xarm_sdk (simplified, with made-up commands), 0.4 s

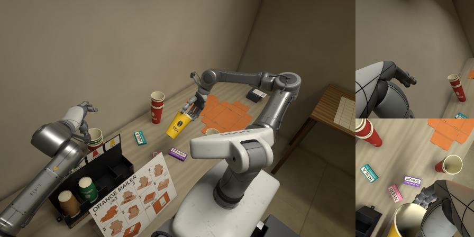R 473 -386 416, 13 82 -56, -6 -56 -83, 73, tips 12 8 134, 25 97 136, 7 98 136, -11 94 131. L 606 50 538, 18 -46 -87, -67 59 -46, 104, tips 9 10 133, 26 -108 136, 7 -112 136, -10 -44 71. Base. Camera 22 317 1164, 42 -60 -69, -74 -66 12
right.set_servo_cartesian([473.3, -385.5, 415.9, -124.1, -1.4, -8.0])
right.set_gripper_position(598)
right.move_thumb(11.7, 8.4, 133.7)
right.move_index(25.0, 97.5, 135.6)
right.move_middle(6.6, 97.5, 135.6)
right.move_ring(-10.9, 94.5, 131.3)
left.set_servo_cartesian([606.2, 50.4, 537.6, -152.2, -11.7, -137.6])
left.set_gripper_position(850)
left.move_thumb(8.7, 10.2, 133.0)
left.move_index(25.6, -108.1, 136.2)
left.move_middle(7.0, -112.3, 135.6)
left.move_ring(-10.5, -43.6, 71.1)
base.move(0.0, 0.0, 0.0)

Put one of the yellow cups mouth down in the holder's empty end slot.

right.set_servo_cartesian([519.1, -281.1, 433.4, -95.9, 0.9, -9.8])
right.set_gripper_position(589)
right.move_thumb(9.6, 9.0, 133.8)
right.move_index(25.0, 97.9, 136.5)
right.move_middle(6.6, 96.6, 135.6)
right.move_ring(-10.5, 94.1, 131.3)
left.set_servo_cartesian([612.6, 40.7, 602.6, -149.0, -23.6, -138.6])
left.move_thumb(9.2, 10.4, 133.0)
left.move_index(25.8, -111.5, 135.3)
left.move_middle(6.3, -112.6, 135.5)
left.move_ring(-10.5, -43.5, 70.3)
